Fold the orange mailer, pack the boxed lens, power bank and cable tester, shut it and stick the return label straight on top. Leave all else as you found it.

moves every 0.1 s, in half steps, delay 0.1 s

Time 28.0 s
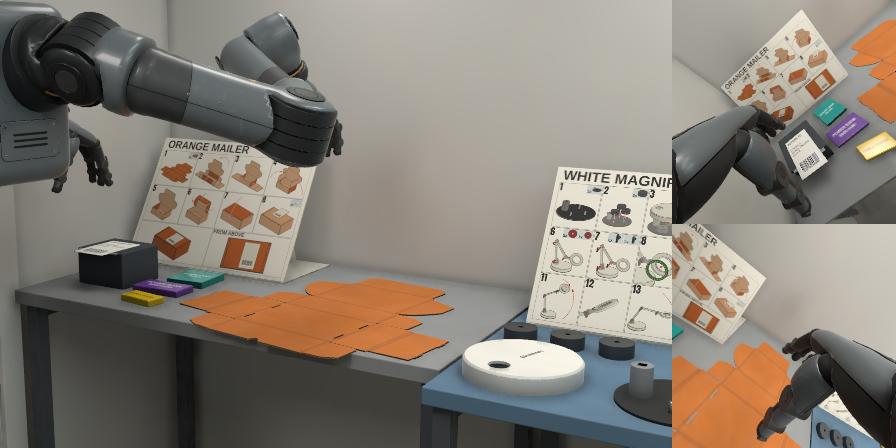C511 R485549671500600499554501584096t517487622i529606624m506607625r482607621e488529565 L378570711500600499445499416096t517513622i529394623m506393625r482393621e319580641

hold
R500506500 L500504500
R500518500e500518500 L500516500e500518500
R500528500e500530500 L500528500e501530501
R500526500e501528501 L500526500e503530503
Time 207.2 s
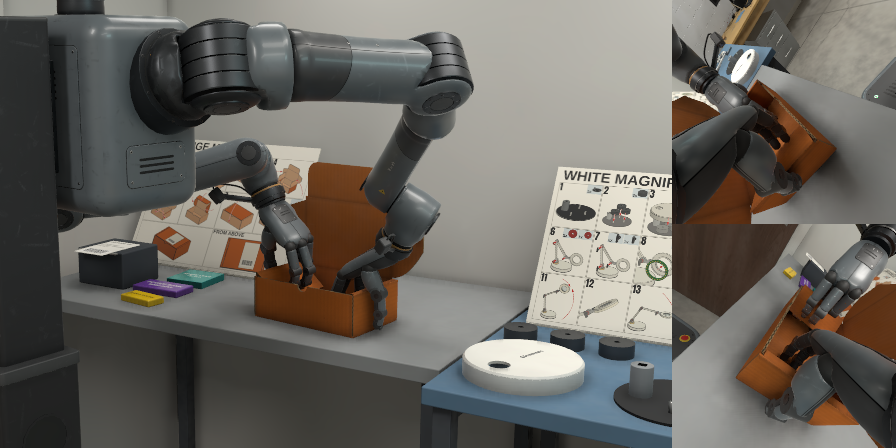C511 R509620652502600499419503559059t517510624i527589624m506581624r487540566e534512576 L479607677501598522430485570049t517487624i526422625m506422625r487460566e381569659

hold
L504506504497500500500t500497500i500503500m500503500
L501510504495494494500t500499500i500505500m500505500
L500512506492488488500m500505500
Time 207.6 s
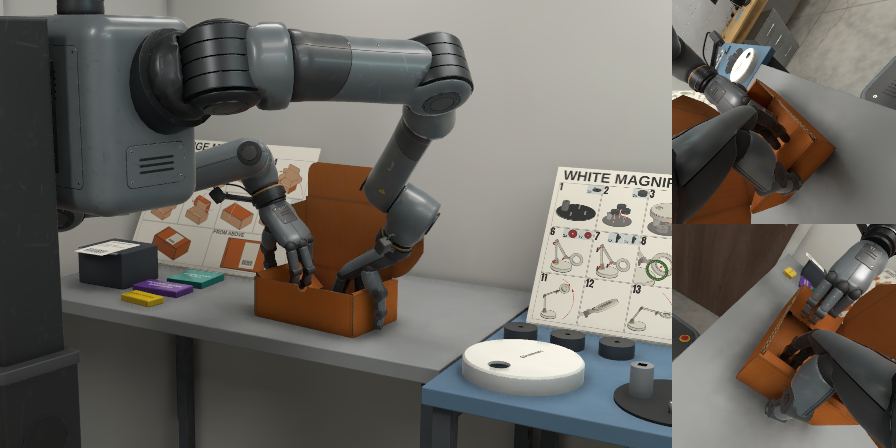C511 R509620652502600499419503559059t517510624i527589624m506581624r487540566e534512576 L479607677501598522429485569047t517487624i526422625m506423625r487460566e381569659

L495514507489486485500t500499500i500501500m500505500
L495512510489486485500i500499500m500505500e476520473
L497512508488486487500m500505500
L497512506489486488500t500496500i500502500m500501500
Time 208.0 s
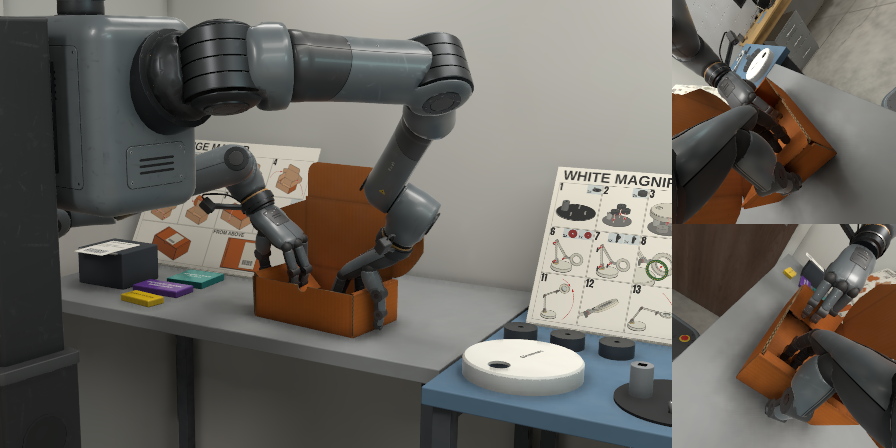C511 R509620652502600499419503559059t517510624i527589624m506581624r487540566e534512576 L478609677510598515421499562044t517487624i526424625m506429625r487460566e376573655

L497512508493490490500t501492499i500505499m500502499r500500499
L497510508495496491500r500500498
L498508507495500494500r500500497
L498508507496502496500t500495500i500503500m500505499
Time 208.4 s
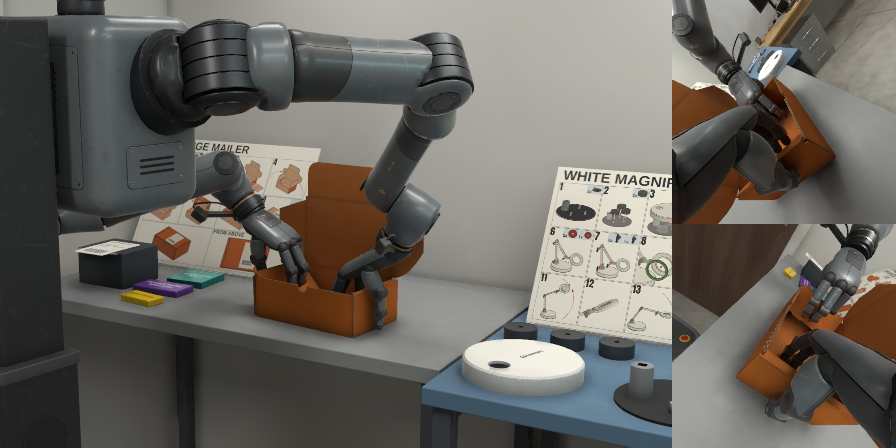C511 R509620652502600499419503559059t517510624i527589624m506581624r487540566e534512576 L477610678517598511418508557037t517482623i526428624m506429625r487460565e372575651

L500508508496500496500i500503500
L500508508496500496500t500496500i500504500m500505499r500499499
L501508507495502494500t500496500i500504500m500506499
L500508508495502494500t500496499i500504500
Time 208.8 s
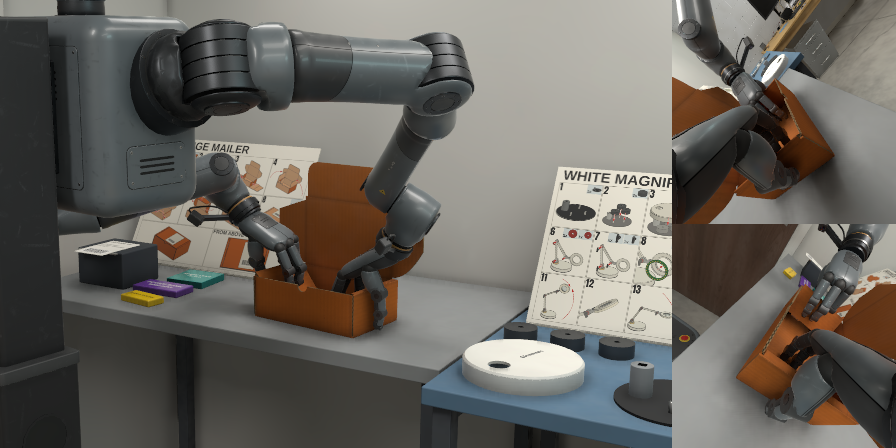C511 R509620652502600499419503559059t517510624i527589624m506581624r487540566e534512576 L476611678521597508419513557032t517479623i526430624m506431624r487459563e371575650

L500508508t500496499i500504499m500505499
L498508507497500497500t500495499i500505499m500506499
Li500505499r500500499
L501506507t501495499i500505499m500506498
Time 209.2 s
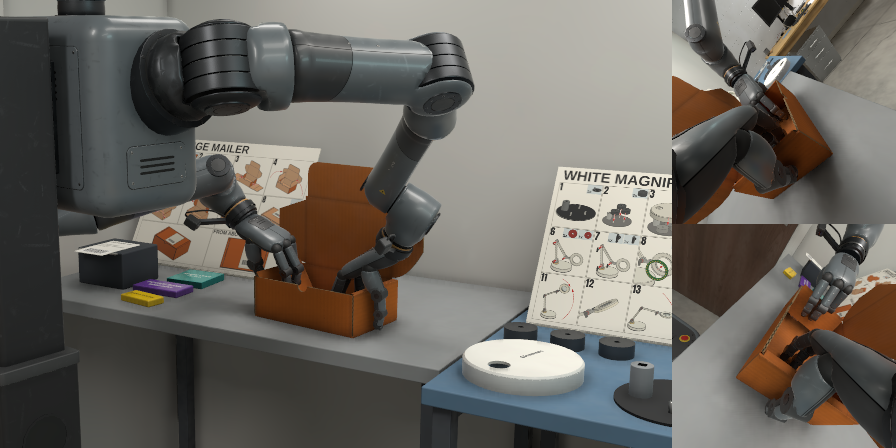C511 R509620652502600499419503559059t517510624i527589624m506581624r487540566e534512576 L475612678525597505420517557025t517475623i525433624m506434625r487459563e370576649

L501506507499500501500t501495499i500505499m500506498
L500506508t501494499m500507498r500500499
Lt501493499i500505499r500500499
L500506508t501492499i500506499m500508497r500500498
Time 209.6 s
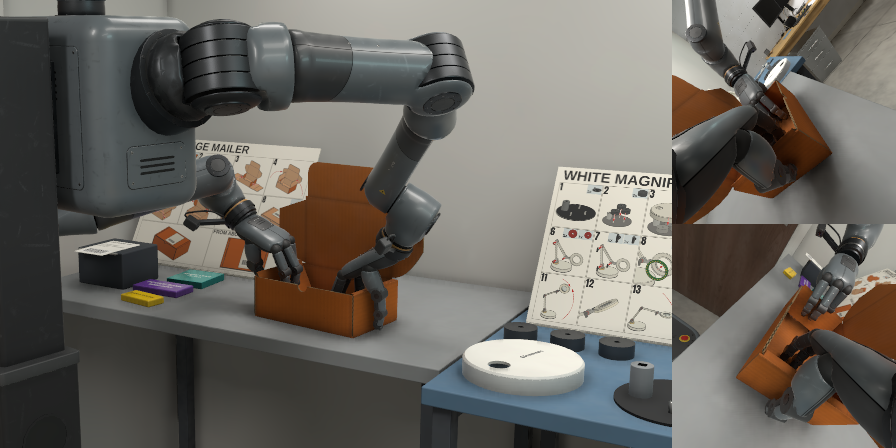C511 R510620652502600499419503559059t517510624i527590624m506581624r487540566e534512576 L475612679525597505420517557021t517473622i525434624m506435625r487459561e370576649

Lt501491499i499507499m500509497
Lt501491498i499508498m500511496
Lt501490498i499510498m500512496r500499499
Lt501489497r500499499
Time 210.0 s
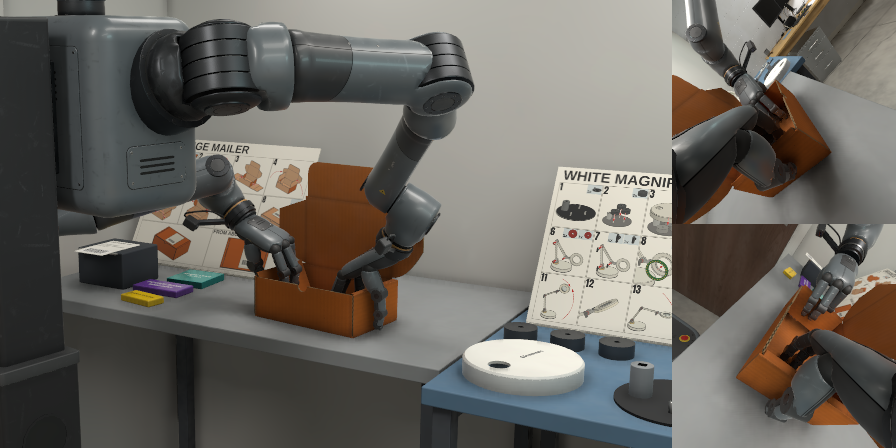C511 R509620652502600499419503559059t517510624i527590624m506581624r487540566e534512576 L475612679525597505420517557019t517471623i525435624m506436625r487459560e370576649

Lt502488497i499510497m500512495r500499498
L500504508499500499500t502487497m500512495r500500499
L498504510496502496500t502486496i499510497
L498504510496502496500t502485496m500513494r500501501
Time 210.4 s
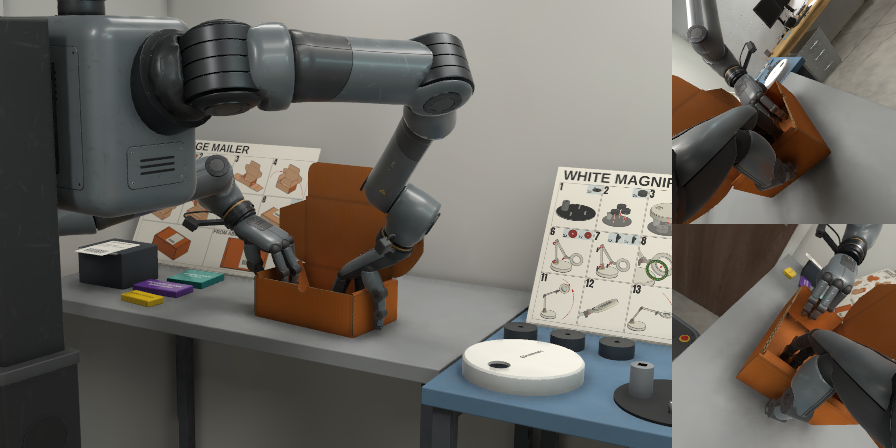C511 R510620652502600499419503559059t517510624i527590624m506581624r487540566e534512576 L475612679526597504420519558017t517471623i525436624m506437625r487458558e369576649

Li499511496
L500504508t502485495i499512496m500515493
Lt502484495i499513496
hold
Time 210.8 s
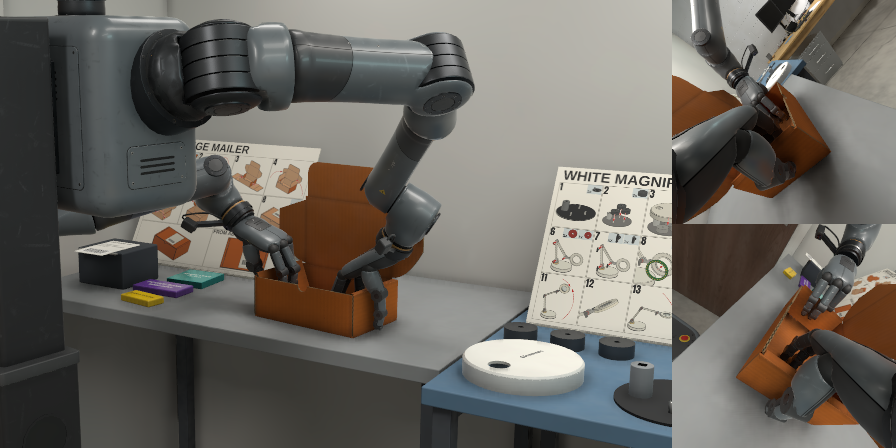C511 R510620652502600499419503559059t517510624i527590624m506581624r487540566e534512576 L475612679527596503421521558016t517469622i525436625m506437625r487459559e369576649

Lt502482494i499514495m500516492
hold
Lt503481494i499515495m500517492r500499499
Lt503480493m500517491
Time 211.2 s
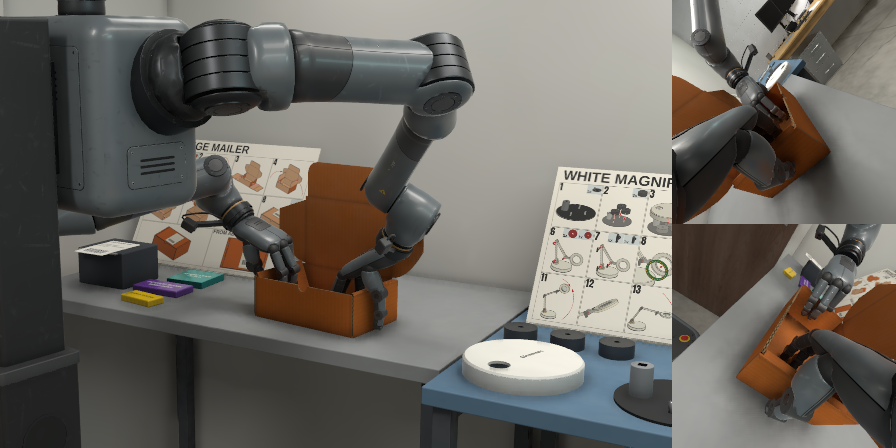C511 R510620652502600499419503559059t517510624i527590624m506581624r487540566e534512576 L475612679527596503421521558016t516469622i525436625m506437625r487458559e369576649

hold
Lt503478492i499516494m500518491
hold
L501506507t503480493i499515494r500500499
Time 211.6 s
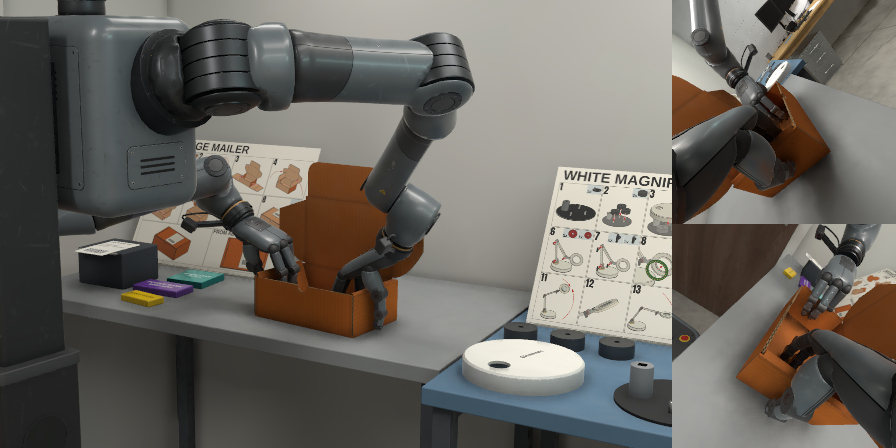C511 R510620652502600499419503559059t517510624i527590624m506581624r487540566e534512576 L474612679527596503421520558015t516468622i525437625m506437625r486457558e369576649

L501510507501498501500t502484495i499513495m500515492
L501516507501498504500t502487496i499511496m500514493
L501522507501498504500t502489497i499510497m500513494r500500499
L501528507503498506500t502490497i499509497m500512494
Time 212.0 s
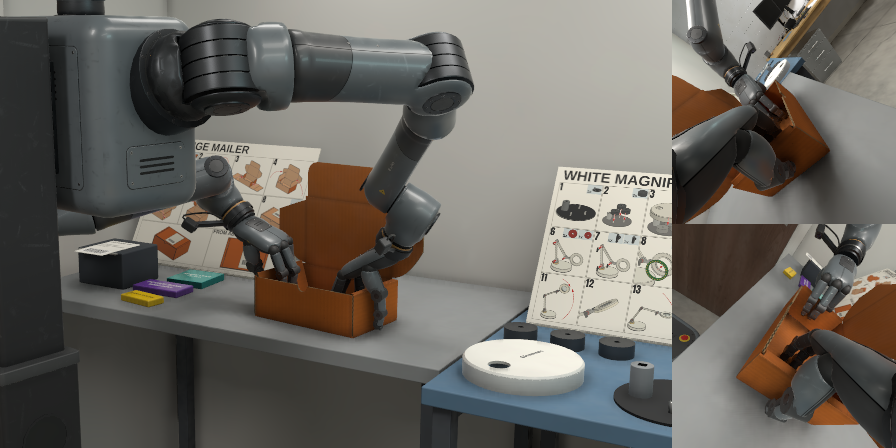C511 R510620652503600499419503559059t517510624i527590624m506581624r487540566e534512576 L475613679526597505421518558014t516469622i525438624m506438625r486457557e369576649

R506534497 L501532507501498507500t502491498i500508497m500511495
L501536507500498508500t502489497i500506498m500508496
R506536497 Lt502490497m500507497
Lt501490498
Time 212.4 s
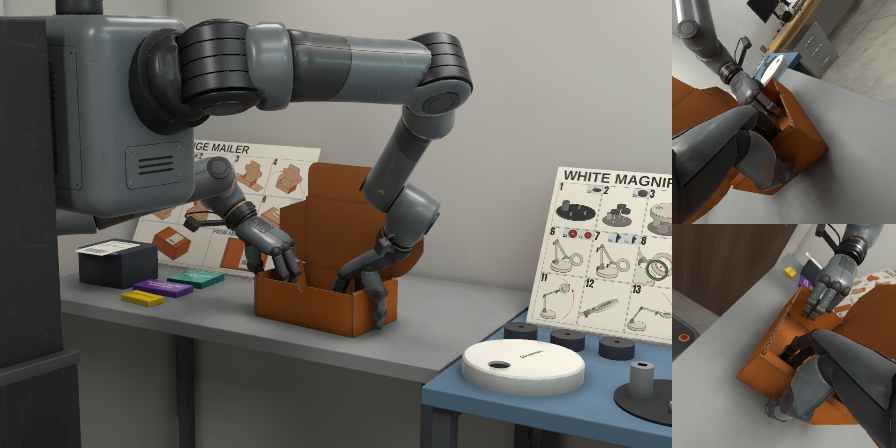C511 R509620652503600499420503559059t517510624i527590624m506581624r487540566e534512576 L475613679522597508420514558013t517469622i525439623m506440624r486457556e370575650

Li500504499
hold
L500536508
L500540508
L498544507
L498548507494498503500
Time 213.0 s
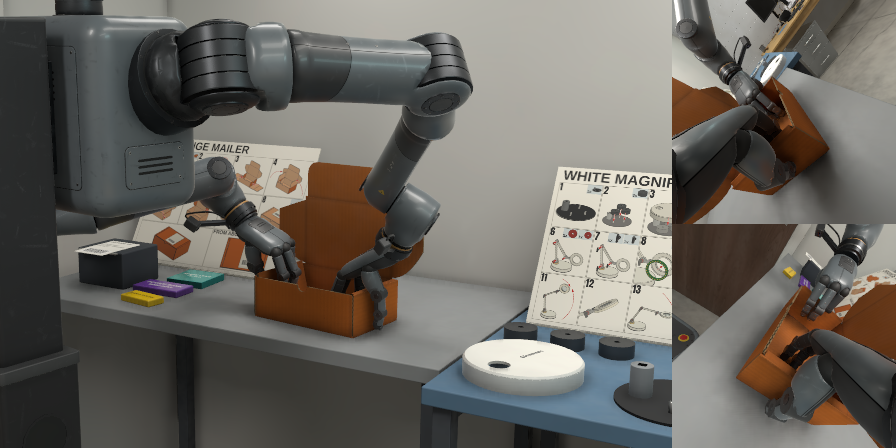C511 R509620652503600499420503559059t517510624i527589624m506581624r487540566e534512576 L475613679523597509420513558013t517470622i525439624m506440624r486457555e370575650

L498550507
L497550508
R507538496 L497550508t501490497m500505498
hold
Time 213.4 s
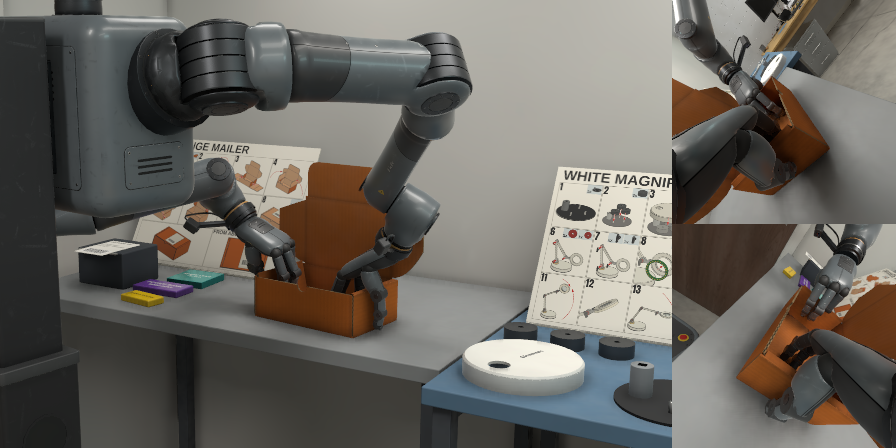C511 R509620652503600499420503560059t517510624i527590624m506581624r487540566e534512576 L475613679523597510420513558013t517470622i525440623m506441623r486457555e370575650

hold
Rt500497500i500497501m500505500 L497552508
L497554508
R506538497
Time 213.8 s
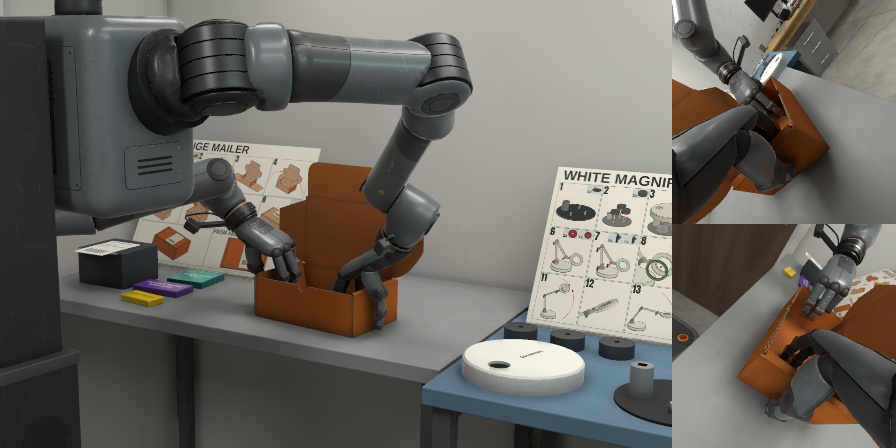C511 R510620652503600500420503560060t517510624i528590624m506582624r487540566e534512576 L475614679524597510420513558013t517470622i525441623m506442623r486457555e370575650

Rt500498500m500504501r500500501 L497554508
Ri499495501m500504501
Ri499494501
Rm500504501 Lt501486497i500504499m500505498
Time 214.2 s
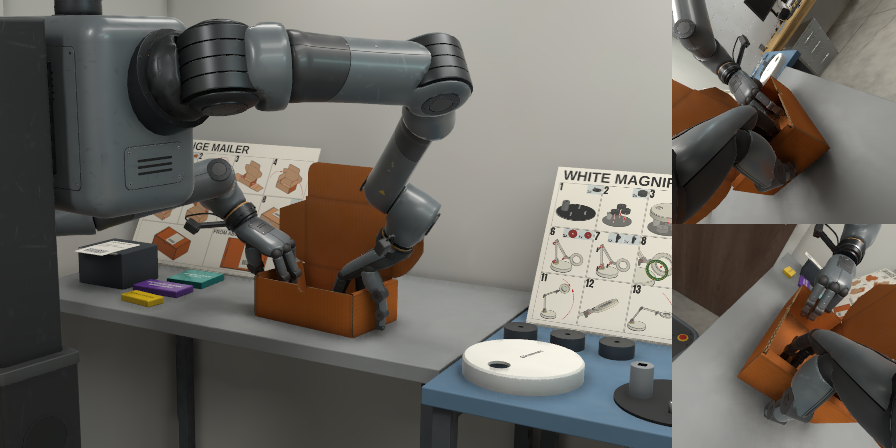C511 R510620652503600500420502560065t517507624i528591624m506585624r487540566e534512576 L475614679524597511420513558012t517471622i525441623m506442623r486457555e370575650

Ri499493501m500505501 L497552508491498508500t503475491i499509497m500510495r500501502
Ri499492501 L495550510494498511500t504469487i499512495m500513493
Rm500506501 L495550510495498512500t504468487i499513495m500514493r500500502
Ri499491501 L495548510495498512500t504468487
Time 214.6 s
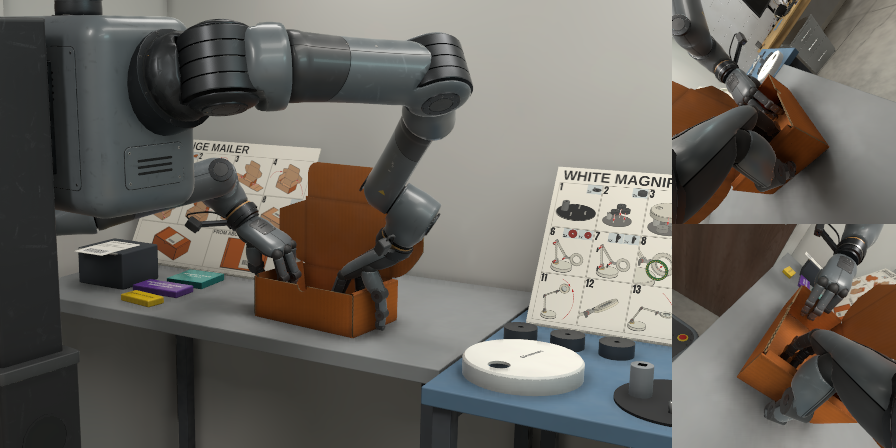C511 R510620652503600500420502560065t517507624i528590624m506585624r487540566e534512576 L475614679520597513420509559008t517469622i524444622m506444622r486457555e370575650

Ri499490501 L495544510495498510500
Rm500507501 L495544510495496510500
Ri499489502 L495542510495496510500
L495540510495498510500
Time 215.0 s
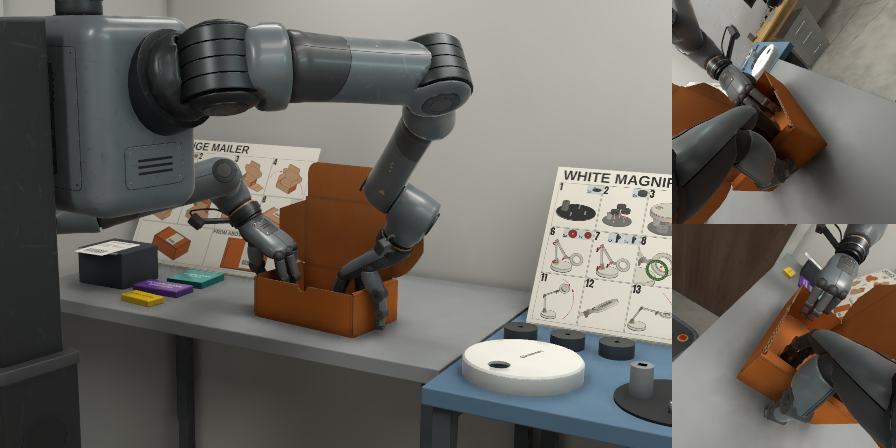C511 R510620652503600500420502560065t517507624i527590624m506587624r487540566e534512576 L475614679515597517419502558005t517467622i524445622m506445623r486457555e371575651

Ri499489501 L495540510494498508500
Rm500503501
Ri499489500m500502501
Rm500501501
Ri499489500 Lt504474489i499509496m500511494
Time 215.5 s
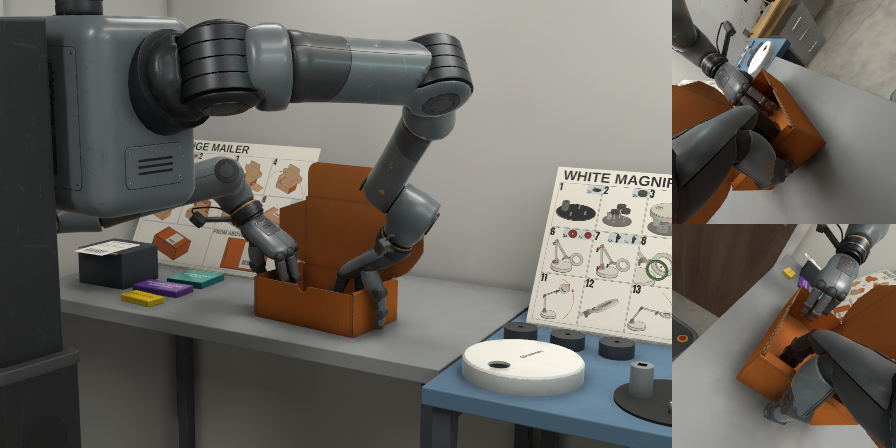C511 R509620652502600500420502560066t517507624i527588625m506590625r487540566e534512576 L475614680512598518419499559004t517466622i524445622m506445622r486457555e372574652

Rm500501501 L495542510t503479491i499507497m500509495
Ri499489500m500500501 L495546510t502482494i500505498m500508497
L495550510t502484494i500504498m500506497
Rm500500501 L494554508t502486496i500503499
Ri499489500m500499501 Lt502487496m500505498
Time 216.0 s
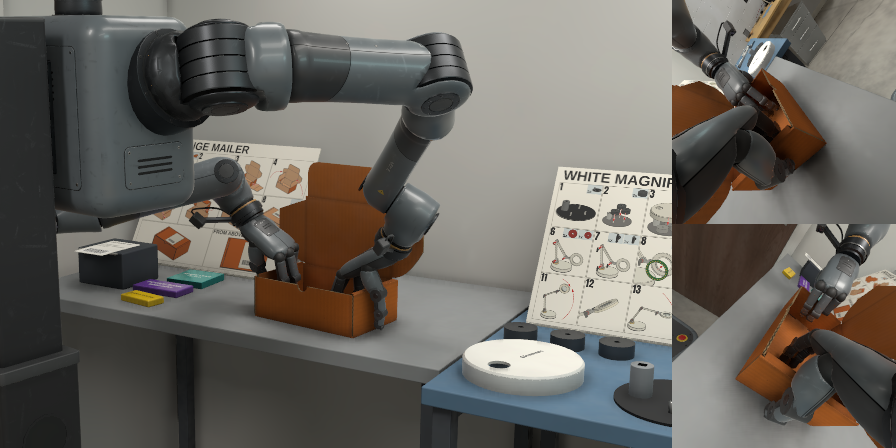C511 R509620652503600500420502560066t517506624i527588625m506589625r487540566e534512576 L475614680513597519419499559005t517466622i524445622m506445623r486457555e372574652

Lt502487496i500502499m500504498r500500502
Rm500499500 Lt501488496
Ri499489500m500499500 Lt501488497i500501500
Rt501499500m500498500 Lt501489497m500503498
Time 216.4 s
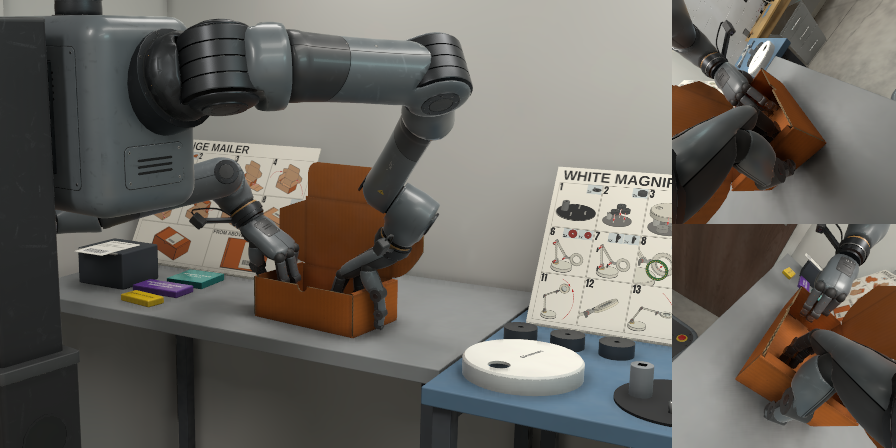C511 R509620652503600500420502560065t517506624i527587625m506589625r487540566e534512576 L475614680513597519419499559005t517467622i524445622m506446623r486457554e372574652

L494554508
hold
L492552510
Rm500497501 Lm500502499
Rt500501500
Ri499489500
Rt499500500i499490500 Lt502489497
R510536496t499496500i499494500m500501500 Lt501495499m500501500r500500501
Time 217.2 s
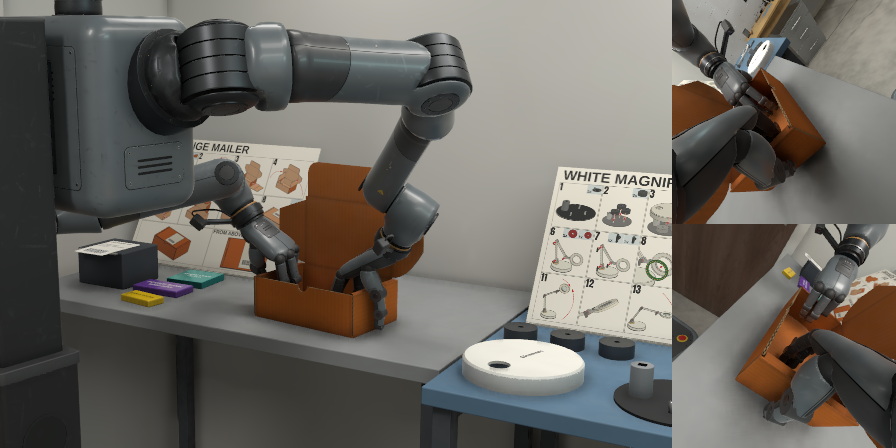C511 R509620653503600500420502560066t517506623i527587625m506588625r487540566e534512576 L475615679513597519419499559006t517468622i524446622m506446622r486457554e372574652

R509530498t500495500m500502500 Lt500501500i500499500m500499500
R507524499i500495501m500502500 L492552510
R504518502t500497500i499495501m500502501 Lt500500499i500497500m500498500r500500501
R503512503t500499500 Lt500500499i500497500m500497500
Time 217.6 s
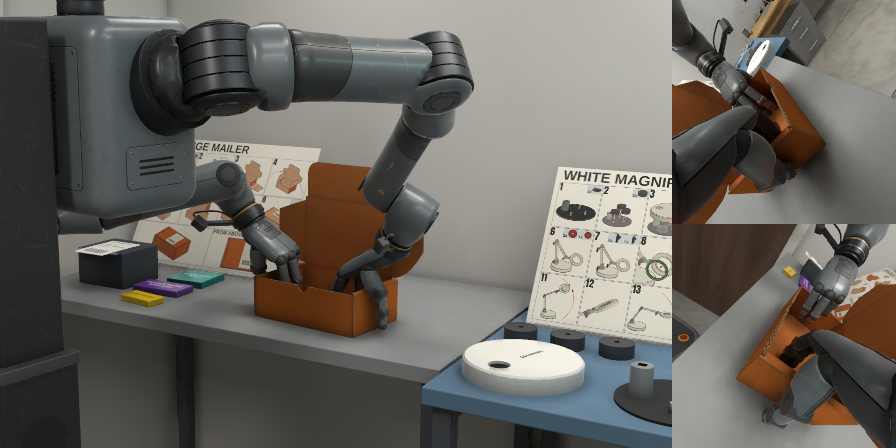C511 R509620652503600499420503560072t517501623i527589625m506591624r487540566e534512576 L476616679513597519419499559010t516472623i524445622m506445622r486458552e372575651

R503506506t500501500i499495501 Lt500501499i500496500m500496500
R501496507m500501500 L488540511t500507501i501488502m500486502r500501508
R500482508i500499500 L488534511t501515501i502482502m500480502r500500513
R501470507 L490524509t501522501i502478502m500478502r500502514
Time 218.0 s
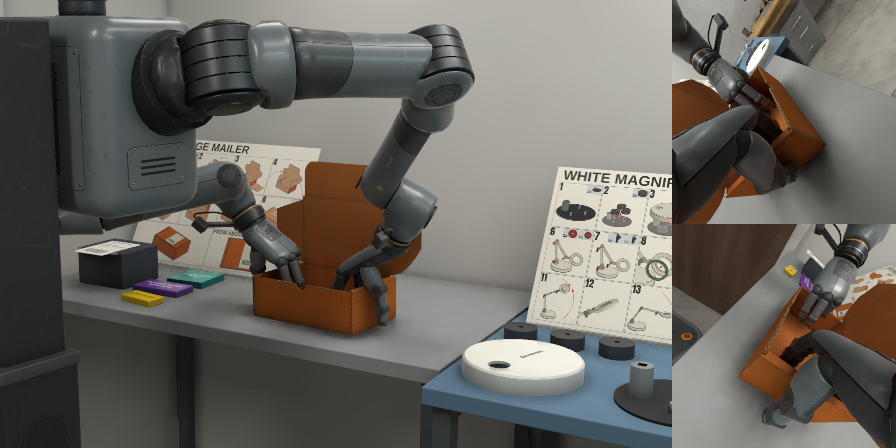C511 R509618652505600497420506559071t517501623i527585626m506592625r487541566e534509577 L475616679512598518419499559024t516477623i525436623m506436623r486458552e372575651

R507464502500500500500i500504499e503470489 L493514507t501522500i502479501m500479501r500500518
R518450490503502503500i501506499e510468472 L496504504t500518500i502480500m500481500r500501515
R526430482504504507500e516462446 L500496500t500514500i502477500m500481500r500500510
R539420462505512509500e519458426 L499494499t500513499i502475497m500481500r500500508
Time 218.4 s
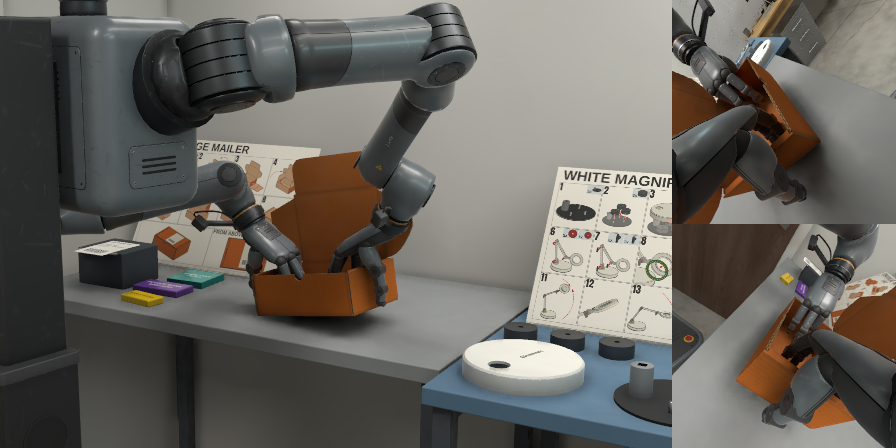C511 R509608653505600497419506558072t517502623i527589625m506592625r487544568e534502576 L475616680511598516419500558075t517502623i527411625m506410625r487456570e372575652

R552424445507520507500r500495500e519458405 L494496503i502480495m500486500r500502504
R570442429508530506500r501493497e516462389 L487492512i501492498r501506500
R585464415508540506500r501492496e511474380 L479486516i500501500r501509496
R573484426505540506500r500498498e501482402 L499460501494498497500i500505502r500504494
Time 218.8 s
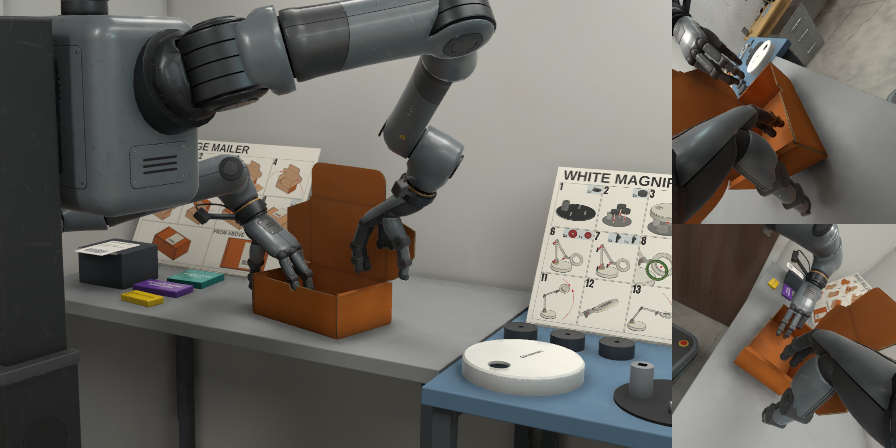C511 R521594640502600499428502570073t517502623i528591625m506592625r487540568e537492558 L475613680510598516419499558096t517512622i530389621m506393625r487457576e372574653

R577492442501538504500r500500499 L499456501493498504500t500501500r500501493
R570494458500530503500 L498444507487496509500r500501494
R549498474500520500500r500501500 L492432512477494516500r500500495
R529498487499512499500 L461440522478494514500e506484522
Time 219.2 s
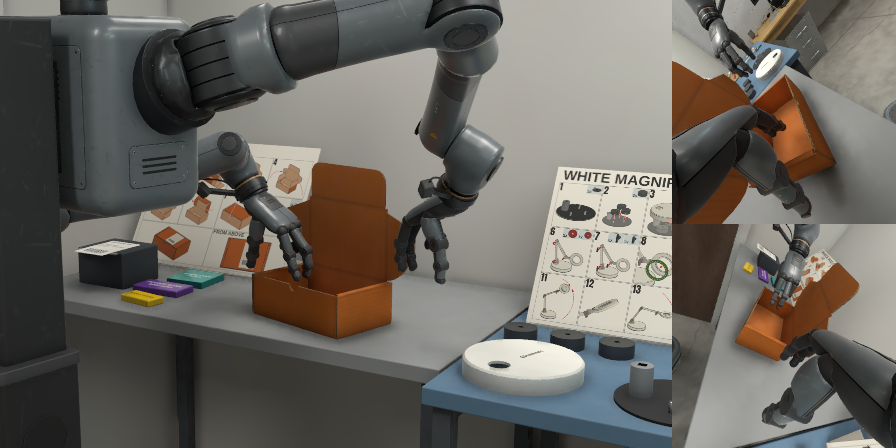C511 R536592628500600500448500586073t517502623i528591625m506592625r487540567e537490541 L474601680505600508418500557096t517513622i529396624m506393625r487459569e374572656

L418468531490494507500
R500498500500500500500 L400490553499492501500
L408498580500492500500
L424504598497492500500
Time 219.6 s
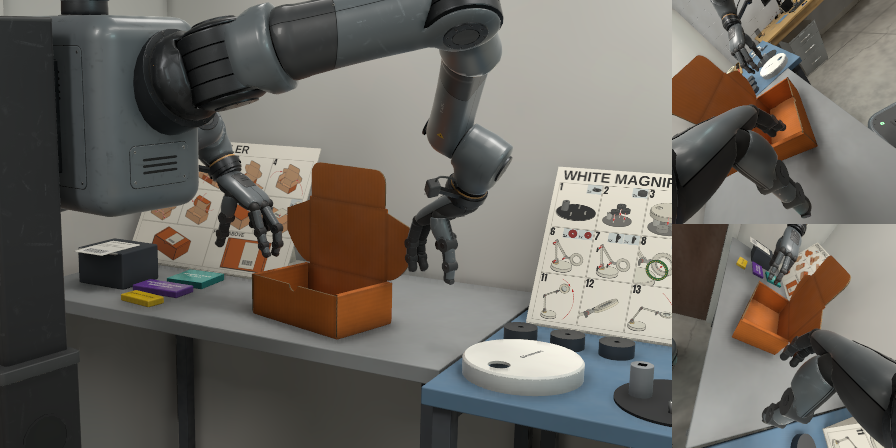C511 R538592627500600500451500587073t517502623i528591625m506592625r487540567e536490539 L457594690501600501415500552096t517513622i529396624m506393625r487459566e368569658

R501504501 L435514601497494500500
L438522599500494500500
L438530593501492501500
L440532589500492500500
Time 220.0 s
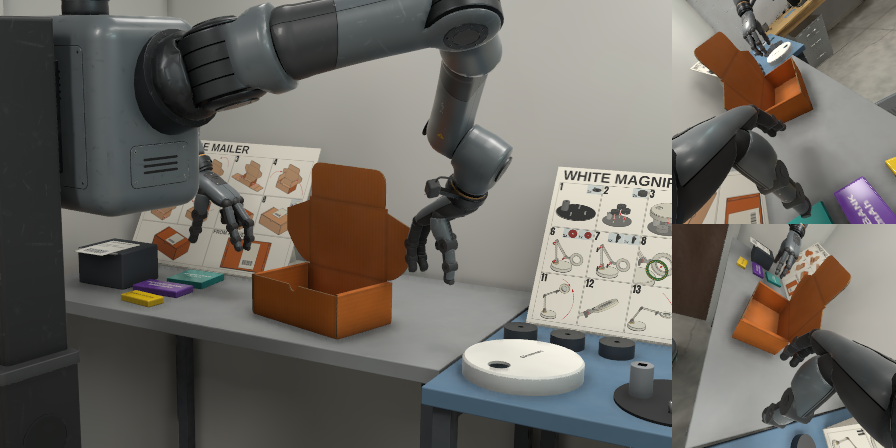C511 R538592628500600500451500587073t517502623i528591625m506592625r487540567e536490539 L442598712501600499412501547096t517513622i529396624m506393625r487459566e362564662

L440534586501494499500
L451530574501494499500
L465524553
L483512529
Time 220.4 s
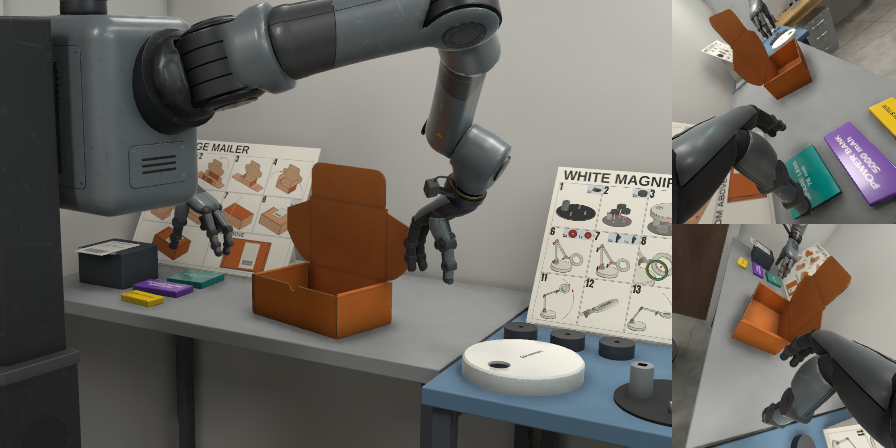C511 R538592628500600500451500587073t517502623i528591625m506592625r487540567e536490539 L431605729502600499410503543096t517513622i529396624m506393625r487459566e364560667

L494504508
hold
L499500499
hold
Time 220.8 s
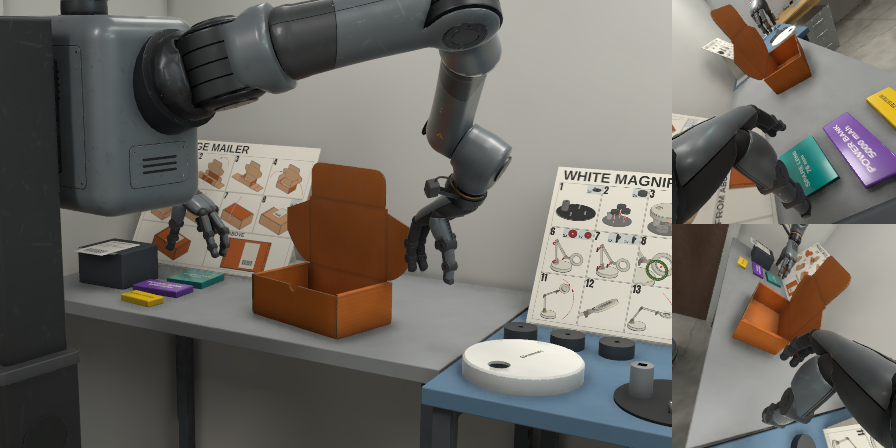C511 R538592627500600500451500587073t517502623i528591625m506592625r487540567e536490539 L429606731502600499410502543096t517513622i529396624m506393625r487459566e365558669

hold
hold
L499500496
L497498494
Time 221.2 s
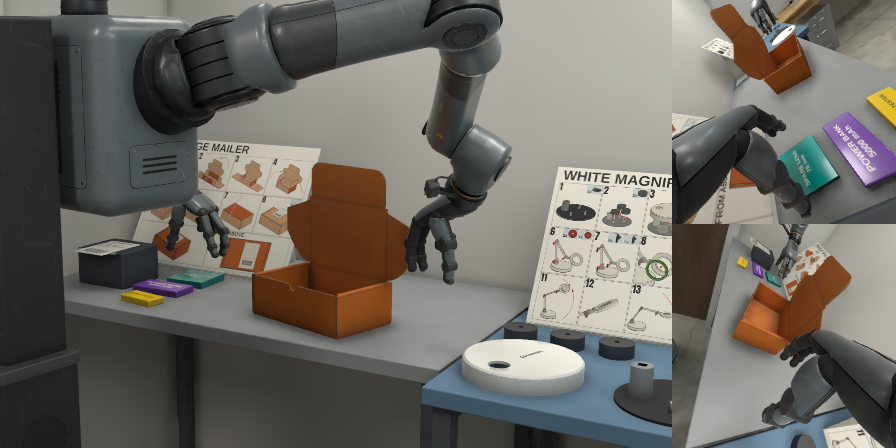C511 R538592627500600500451500587073t517502623i528591625m506592625r487540567e536490539 L429606731502600499410502543096t517513622i529396624m506393625r487459566e365558669

hold
hold
L500504500
L501522499
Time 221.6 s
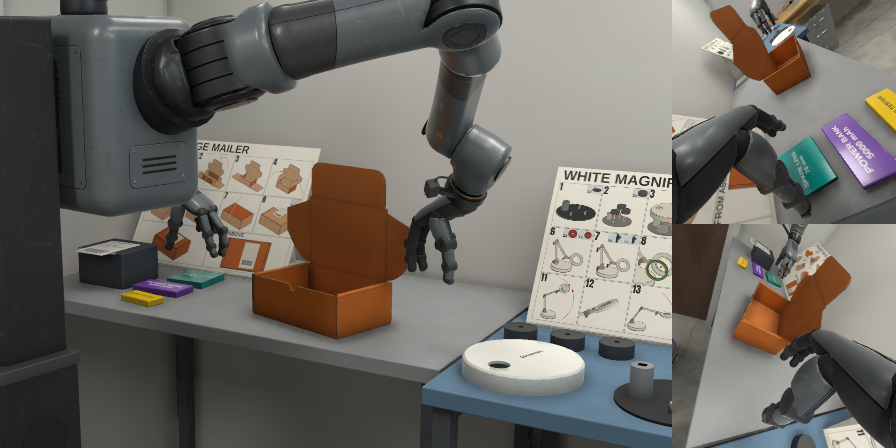C511 R538592627500600500451500587073t517502623i528591625m506592625r487540567e536490539 L429606730502600499410502543096t517513622i529396624m506393625r487459566e364558668

L503540497
L501548499
L500548500
L500542500
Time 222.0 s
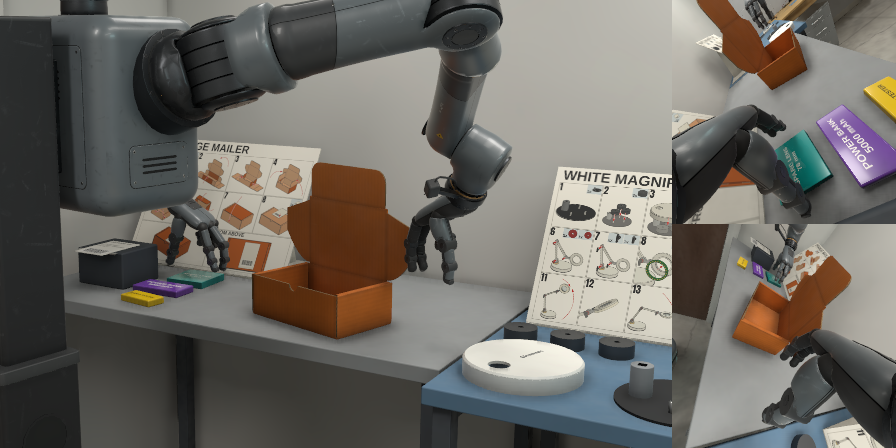C511 R538592627500600500451500587073t517502623i528591625m506592625r487540567e536490539 L429615730502600499410502543096t517513622i529396624m506393625r487459566e366560668

L500536500
L499520499
hold
L499502499
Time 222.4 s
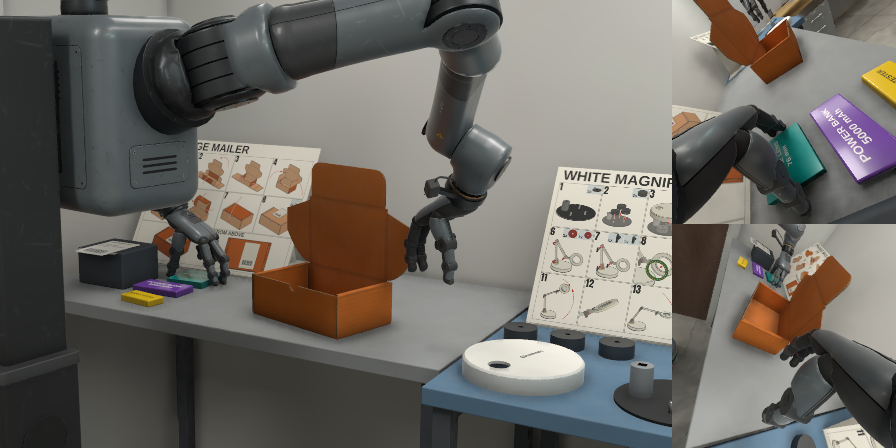C511 R538592627500600500451500587073t517502623i528591625m506592625r487540567e536490539 L429621730502600499410502543096t517513622i529396624m506393625r487459566e368561667

L500502500
Lt500495502i500502501m500503500
Lt500493502i500504501m500505500
Li500504500
Lt500495501i500504500m500506501
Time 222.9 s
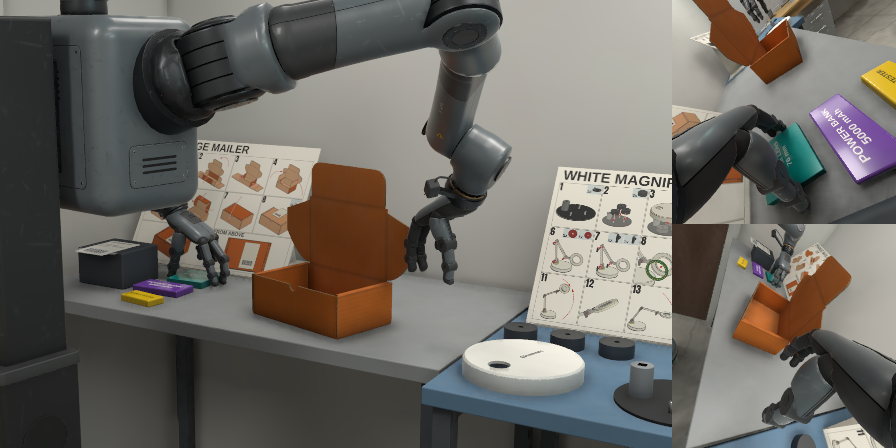C511 R538592627500600500451500587073t517502623i528591625m506592625r487540567e536490539 L429621730502600499410502543096t517509623i529398625m506394624r487459566e368561667

Lt500495500i500503499m500506500
Li500504500
Lt500496500i500505500m500505500
Lt500501500i500501500m500506500
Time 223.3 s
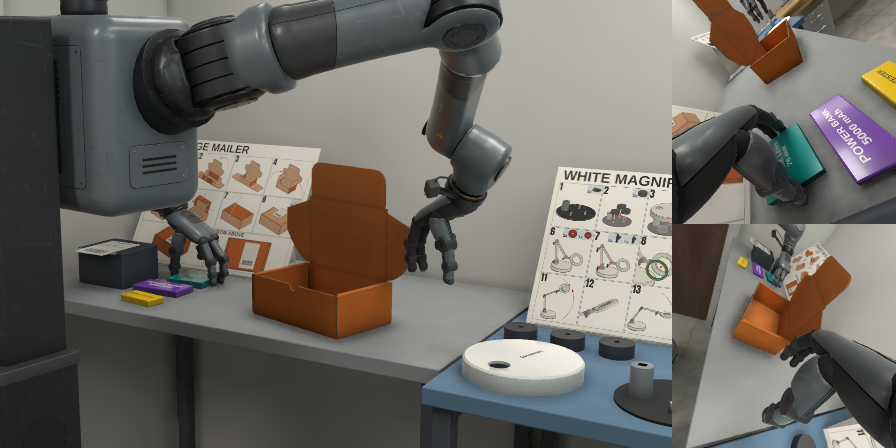C511 R538592627500600500451500587073t517502623i528591625m506592625r487540567e536490539 L429621730502600499410502543086t517503624i528403625m506399624r487459566e368561667

hold
Lm500506500
Lm500506501
Lm500506501
Lm500501501
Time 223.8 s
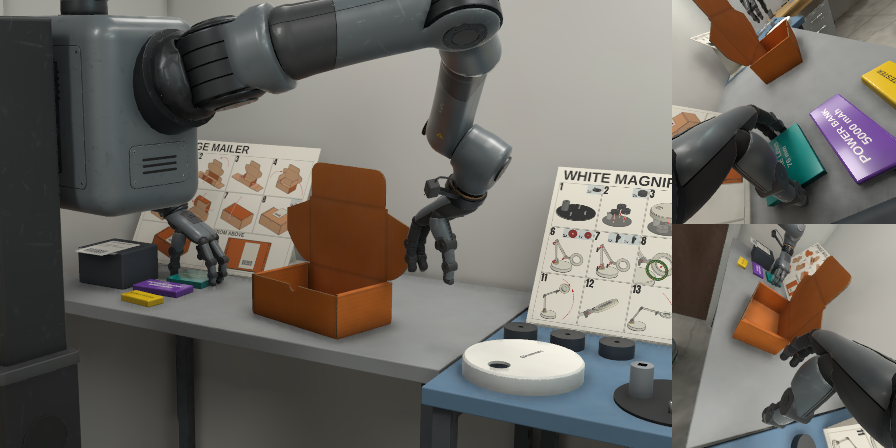C511 R538592627500600500451500587073t517502623i528591625m506592625r487540567e536490539 L429621730502600499410502543084t517505624i528404624m506405624r487459566e368561667

Lt500495501i500503501m500502501
Lt500491501i500505501m500504500r500500498
Lt500488502i500506501m500506500r500500497
L500500500
L500482500i500506500r500500497
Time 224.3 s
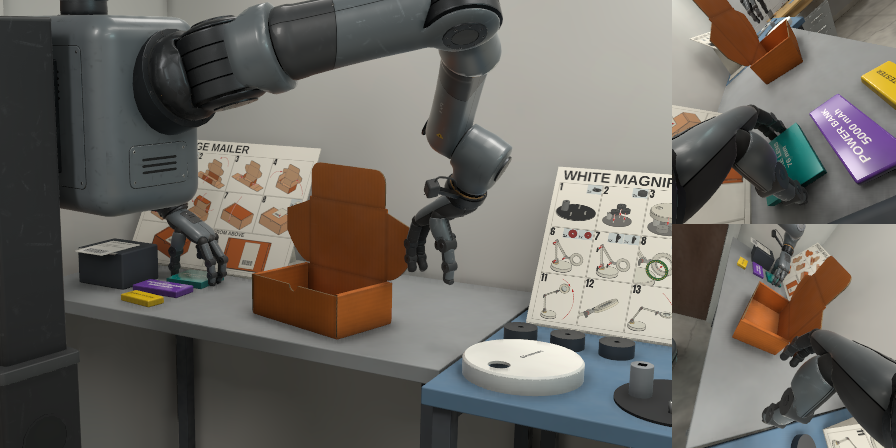C511 R538592627500600500451500587073t517502623i528591625m506592625r487540567e536490539 L429621730502600499410502543081t517502624i528405625m506405624r487459564e368561667

L501460499m500506500r500500497
L505444493
L509440483r500500497
L525444462
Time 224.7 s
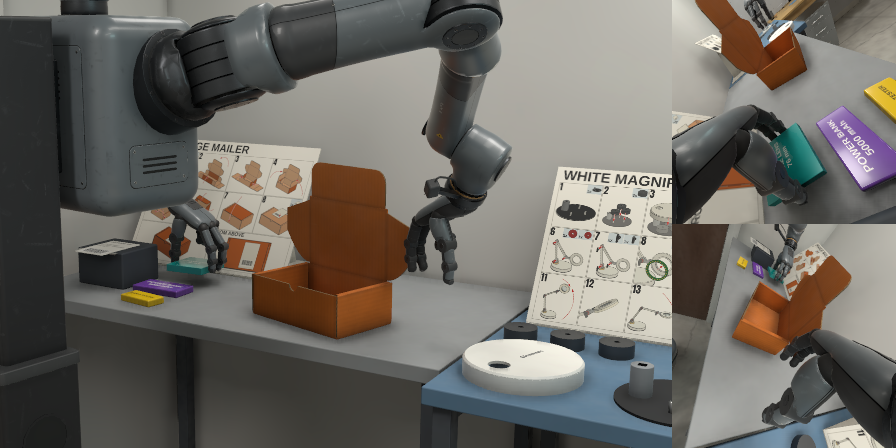C511 R538592628500600500451500587073t517502623i528591625m506592625r487540567e536490539 L430612729502600500410502543080t517503624i528406624m506406625r487459561e365560667

L541450438500502500500
L552452421500504500500i500505501r500499497
L558454412499506501500
L564460404
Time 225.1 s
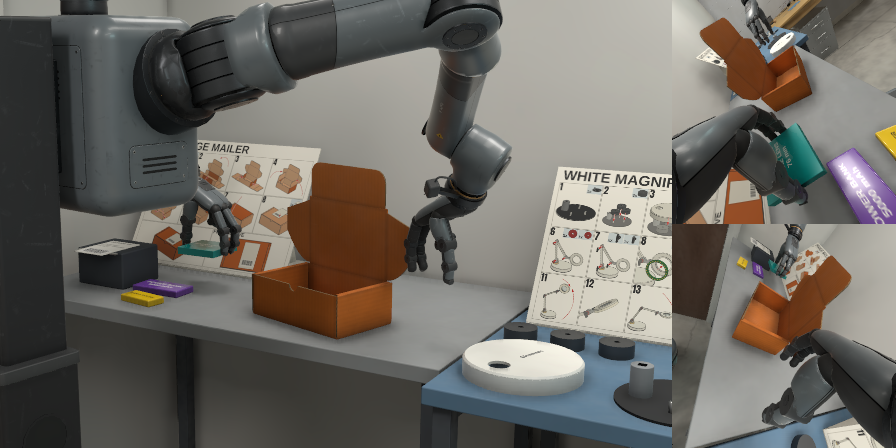C511 R538592628500600500451500587073t517502623i528591625m506592625r487540567e536490539 L439601715501600500411501545080t517503624i528406625m506406625r487459558e361563663

L564470404499504499500e513526475
L565484401499504499500r500499499
L567494404500504500500
L577502412499504499500
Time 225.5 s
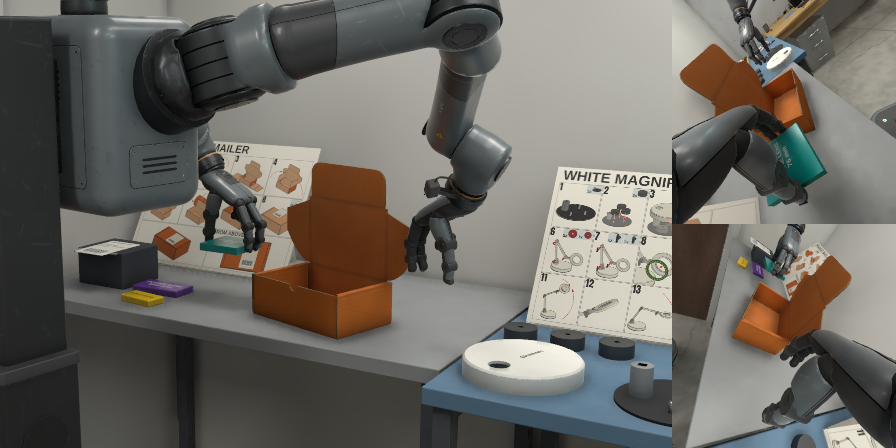C511 R538592627500600500451500587073t517502623i528591625m506592625r487540567e536490539 L454595694501600500412501547080t517503624i528406625m506406625r486458556e363568658

L588504424499504499500
L598508439499504499500
L606512450
L607512455500504500500
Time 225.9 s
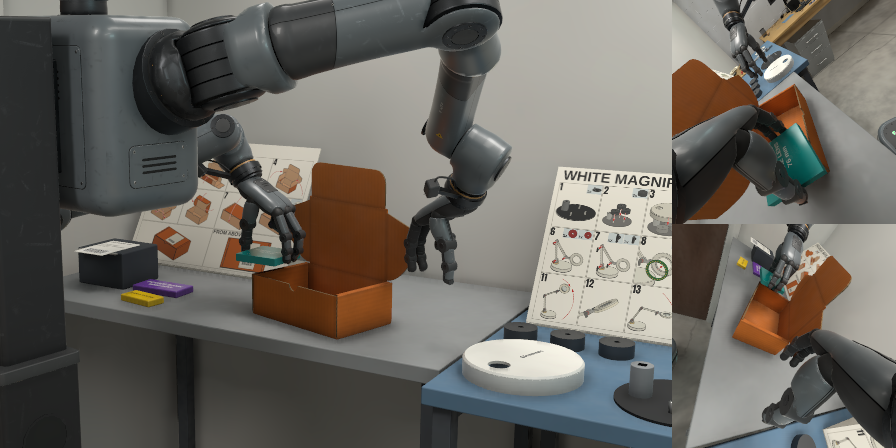C511 R538592627500600500451500587073t517502623i528591625m506592625r487540567e536490539 L474596678501600499414502550080t517503624i528406625m506406625r486457556e374571657

L604510457
L587508465500502497500e571496492
L564506475500502497500
L533502486
